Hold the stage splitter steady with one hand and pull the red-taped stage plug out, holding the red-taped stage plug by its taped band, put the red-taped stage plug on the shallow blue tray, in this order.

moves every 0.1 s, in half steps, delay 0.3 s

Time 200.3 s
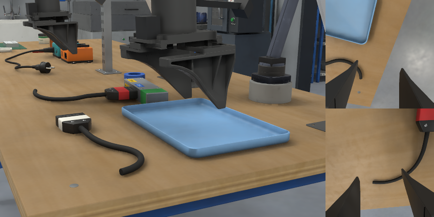C514 R444534531503600501550499413075 L517536403501600501550501413075

hold
R504500498 L497500510502506501500
R509502494500502500500 L493502524502514504500
R516506492499504502500 L487502545504524508500
R524508488499504504500 L483502564507534515500
R529504484 L480498576507540517500
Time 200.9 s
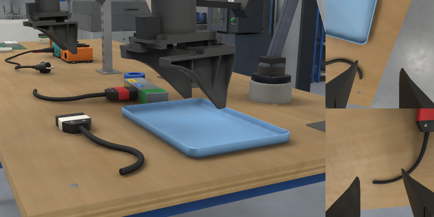C514 R444534531503600501549499413075 L517536404500600502547502412075

R528500481498504506500 L478496578506540519500
R527500483498504506500 L480496576506540519500
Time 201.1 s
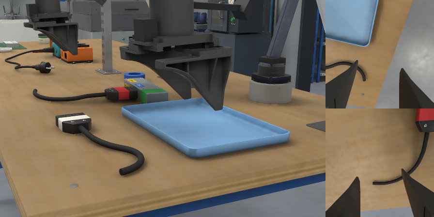C514 R446536530503600501548500412075 L515537410498600504539505408075

R529502484498504506500 L482500576508540520500
R528504485498504506500 L484500577508542520500
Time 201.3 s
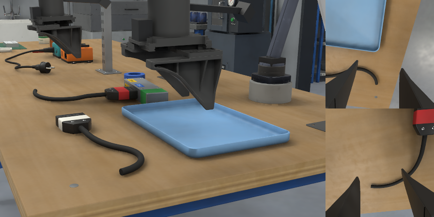C514 R448537529503600501548500412075 L514537415495600507529508405075

R528506485498504506500 L483502579506542519500
R528506485498504506500 L483502579506542519500
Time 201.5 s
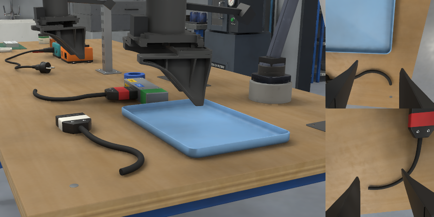C514 R451537527501600501547500411075 L512537422490599510517511402075

R529504484497504508500 L483502579508542520500
R529504484497504508500 L486502578509540519500
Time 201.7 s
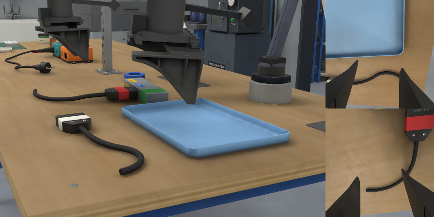C514 R453538526500600500545500411075 L511538429486598514503514401075

R528504485497504508500 L486502578508540520500
R528504485498504506500 L486502578508540520500
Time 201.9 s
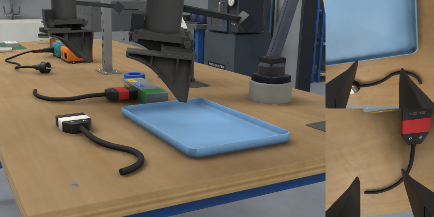C514 R456539524499600500544500410075 L509539438482597519486516402075

R528506485498504506500 L487500579508542520500
R528506485498504506500 L487500579508540520500
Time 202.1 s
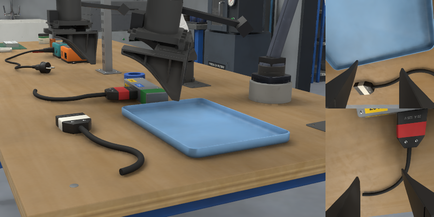C514 R459540522497600499543500410075 L507539445480595523474518405075

R529506487498504506500 L487502579508542520500
R528506485497504508500 L490504579508540520500
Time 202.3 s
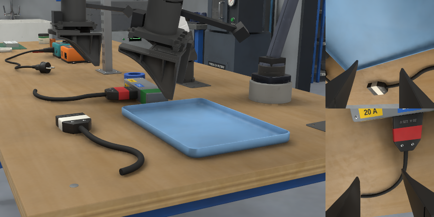C514 R461540521496600499542500409075 L506540450478594527464518408075

R527506487497504508500 L490502579509542521500
R527506487497504508500 L492502580508542523500
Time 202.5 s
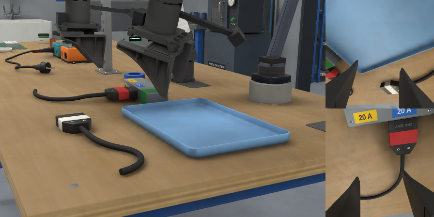C514 R463541520495600498541501409075 L505540458476592532452518414075

R528506488498504506500 L490502579508540523500
R529508487498504506500 L492502580508540523500
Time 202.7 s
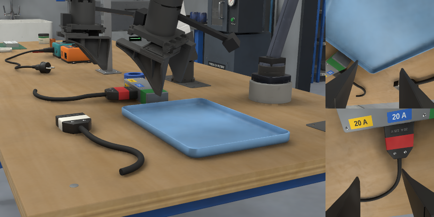C514 R466542518494600498540501408075 L504541464476590537441516421075

R529508487497504508500 L492502580509540521500
R529506484495504506500 L492504580508540520500
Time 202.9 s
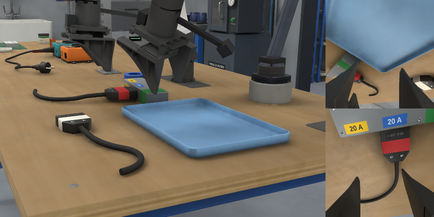C514 R468543517492600497539501408075 L503542471475587542431514429075

R529504484495504506500 L490510582508542520500
R528502485495502506500 L494518574506538516500
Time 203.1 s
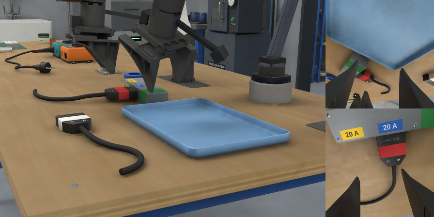C514 R471544516491600497537501407075 L502542479475584547422511439075

R523502489498502506500 L497522559505530511500
R516500492 L499520539503520507500
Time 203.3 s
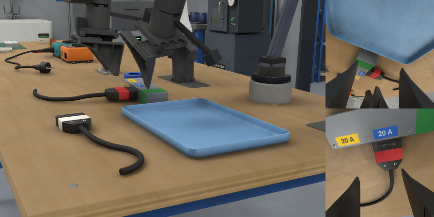C514 R474545514489599496536500407075 L500541488474580554412504452075

hold
R504498498498500503500
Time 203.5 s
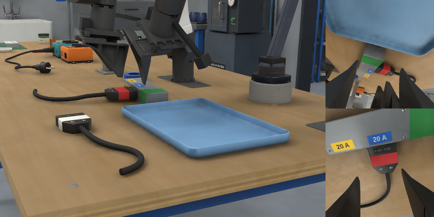C514 R476545513488599495536500407075 L500542492476579556409502459075

hold
R500498500
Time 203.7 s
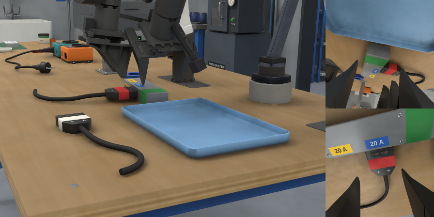C514 R477545512488599496535501406075 L500543495477578558407500463075

R500514500497500500500 L500520524504506501500
R504542501498498496500 L495538551508510503500
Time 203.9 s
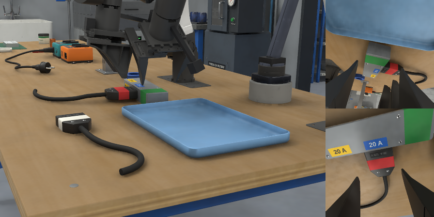C514 R477545512487599496535500407075 L500543495477578558407499463075

R506562502499496494500 L494556560510510503500
R503572502499498494500 L501566547507508500500
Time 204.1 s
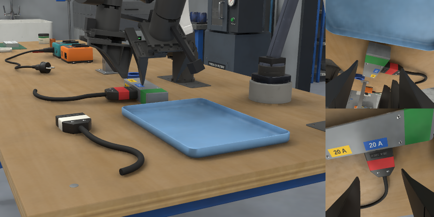C514 R477545512487599495535500406075 L499543495477578558407499464075

R502566504 L503562527
R504554505500500497460 L505550513504504498460
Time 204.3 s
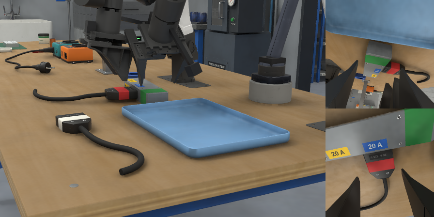C514 R478549512488599494536499407075 L498546500477576561406498467075

R500528503501500498460 L504528508504502498460
R497506500500500500460 L503506510503502500460
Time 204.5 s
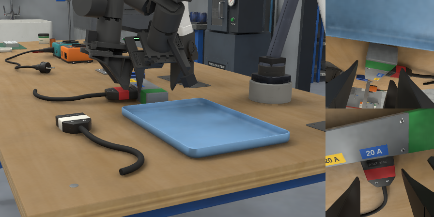C514 R478557512489599493536498407075 L498553504477574563405498468075

R497498500500500500460 L505500506501502498460
R497498500500500500490 L504500505501502498490
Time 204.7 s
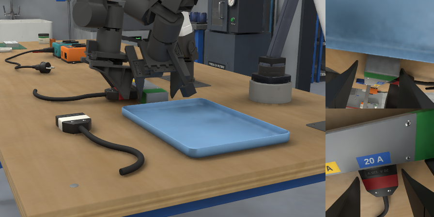C514 R478559512489599493537497407055 L497555504477574564405498469052

R497498500500500500490 L504502505501502498490
R497498500500500500490 L505500506501502498490
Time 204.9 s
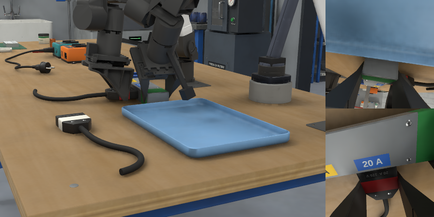C514 R478559512489599493536497407054 L498555505478574564405499469052

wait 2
R445484460484502523500 L600554488492508457500
R393464423468502548500 L692598476482514418500
R345436384455486573500 L764604475483526390500
R304408354444478592500 L816602478483534370500
R285400353434518593500 L820606466478524363500
R279400359428552586500 L810606456472516364500
R292402358435524587500 L809602464477524368500
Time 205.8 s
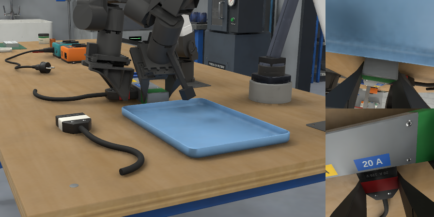C514 R477559511487599492539497408054 L500556505480574564405500470052

R306406356443484590500 L811600472482532371500
R296404359438512586500 L805604463476524369500
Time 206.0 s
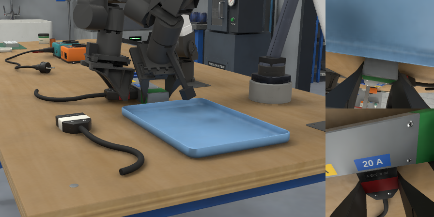C514 R476559511486599492538497408054 L500556505481574564405501470052

R287404364432552581500 L799606454471516369500
R300408364438524583500 L800604462476524372500
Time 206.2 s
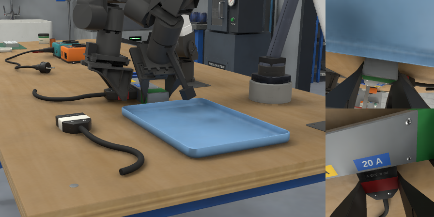C514 R476559511487599491539497408054 L500556506481574564405501470052

R312412360445484586500 L802602471479532374500
R303412363442512584500 L798606463476524372500
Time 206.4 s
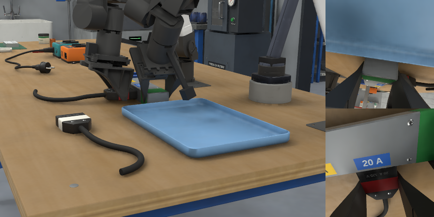C514 R476559511487599491539497408054 L500556505481574564405501470052

R294410369436550579500 L792608454472514371500
R305414370440522580500 L790602462475524376500
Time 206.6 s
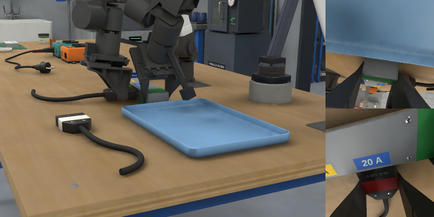C514 R476559511487599491538497408054 L500556505481574564405501470052

R319418368448486583500 L795600470480534380500
R311418372443514580500 L788604463476526379500
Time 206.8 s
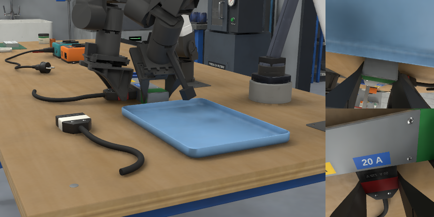C514 R476559511486599491539497408055 L500556505481574564405502469052

R302416378439552574500 L782608454471516376500
R313418376444524575500 L784606460476524379500
